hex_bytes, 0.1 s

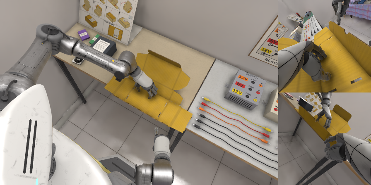R 74 941 236, 2 96 28, 11 -28 95, 0, tips 27 85 102, 31 119 131, 6 44 71, -11 41 63. L 12 932 509, 1 100 0, -87 0 50, 55, tips 13 -15 134, 25 -87 135, 6 -87 135, -11 -88 131. Base. Camera 1751, -2 88 48, 100 2 0

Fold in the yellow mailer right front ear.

77A8428388247F7827FFF8008008008008008008008008008008008008008008008008008007B7800800800800800800800800800800800800800800800
